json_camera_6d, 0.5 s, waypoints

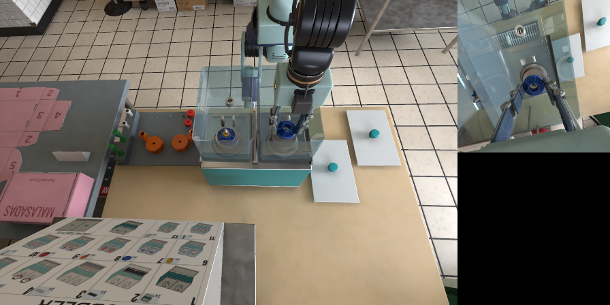R 149 -67 555, 7 41 91, 100 2 -9, 50. Base. Camera 780, -7 -41 -91
{"arm": {"position": [0.149, -0.067, 0.555], "rotation": [0.053, -0.911, 0.408, 0.996, 0.017, -0.090], "gripper": 0.050}, "base": [0.000, 0.000, 0.000]}

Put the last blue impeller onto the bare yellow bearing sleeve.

{"arm": {"position": [0.151, -0.053, 0.583], "rotation": [0.052, -0.911, 0.409, 0.996, 0.017, -0.089], "gripper": 0.040}, "base": [0.000, 0.000, 0.000]}
